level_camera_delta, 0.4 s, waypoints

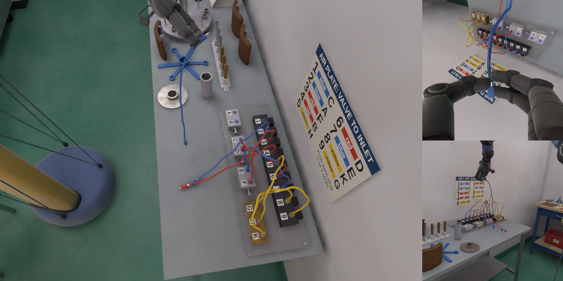R -45 551 614, 64 67 -37, -8 54 84, 1, tips 0 -14 159, 15 5 162, -15 13 160. Base. Camera 1041, -1 88 47, 100 1 0

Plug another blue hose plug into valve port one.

R500500500500500500499t500509495i500491494m500492496 B500500500
